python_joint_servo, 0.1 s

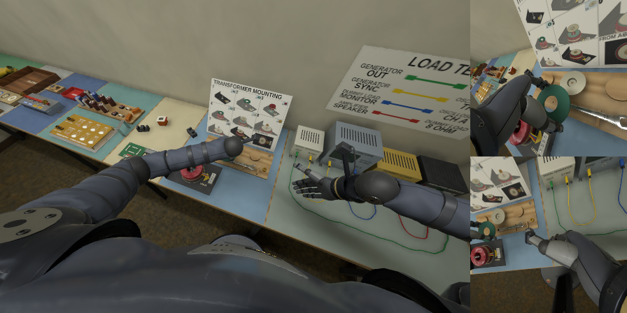R joints 53 75 -82 139 58 -51 125, 342 -150 228, -14 80 -58, 60 -40 -70, 30, tips 86 61 87, 21 106 124, 4 107 125, -13 107 121, -29 103 103. L joints 42 25 -71 98 10 -96 96, 525 117 113, 2 1 -100, -84 -54 -2, 89, tips 15 4 124, 24 -100 126, 7 -100 125, -10 -42 57, -22 -41 52. Torso joints 856. Base. Head 10 58. Camera 119 12 734, 53 9 -84, 17 -99 0
right.servo_j([0.919, 1.310, -1.426, 2.420, 1.018, -0.897, 2.181])
right.gripper.move(0.030)
right.move_thumb(0.086, 0.061, 0.087)
right.move_index(0.021, 0.106, 0.124)
right.move_middle(0.004, 0.107, 0.125)
right.move_ring(-0.013, 0.107, 0.121)
right.move_little(-0.029, 0.103, 0.103)
left.servo_j([0.733, 0.434, -1.231, 1.710, 0.166, -1.670, 1.667])
left.gripper.move(0.089)
left.move_thumb(0.015, 0.004, 0.124)
left.move_index(0.024, -0.100, 0.126)
left.move_middle(0.007, -0.100, 0.125)
left.move_ring(-0.010, -0.042, 0.057)
left.move_little(-0.022, -0.041, 0.052)
torso.move(0.856)
base.move(0.000, 0.000, 0.000)
head.move(0.169, 1.004)

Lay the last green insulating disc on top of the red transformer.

right.servo_j([0.918, 1.308, -1.427, 2.419, 1.016, -0.897, 2.182])
right.move_little(-0.028, 0.104, 0.102)
left.servo_j([0.686, 0.588, -1.220, 1.844, 0.178, -1.646, 1.672])
left.gripper.move(0.074)
left.move_thumb(0.015, -0.008, 0.126)
left.move_index(0.023, -0.095, 0.128)
left.move_middle(0.007, -0.093, 0.126)
left.move_ring(-0.011, -0.042, 0.056)
left.move_little(-0.022, -0.042, 0.051)
head.move(0.168, 1.002)
